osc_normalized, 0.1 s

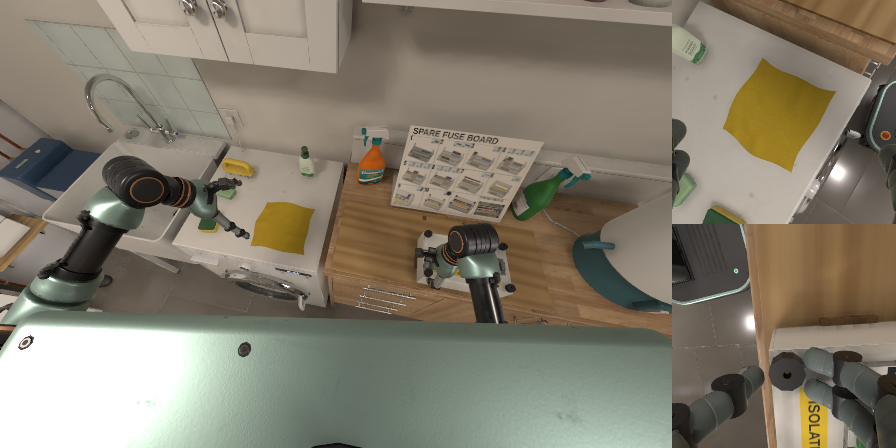R 327 -277 98, 0 1 -100, 98 -18 0, 26, tips 0 -22 145, 12 21 146, -12 21 146. L 439 270 257, 35 -32 -88, -92 -32 -25, 126, tips 0 75 145, 12 -74 147, -12 -74 147. Base. Camera 118 2 760, 49 1 -87, 3 -100 0

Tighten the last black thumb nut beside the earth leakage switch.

[0.001, -0.003, 0.001, 0.001, -0.008, 0.348, 0.58, 0.000, 0.000, 0.000, 0.000, 0.000, 0.000, 0.000, 0.000, 0.000, 0.000, 0.000, 0.000, 0.000, 0.000, 0.000, -1.00, 0.000, 0.000, 0.000, 0.000, 0.000, 0.000, 0.000, 0.000, 0.000, 0.000, 0.000, 0.000]
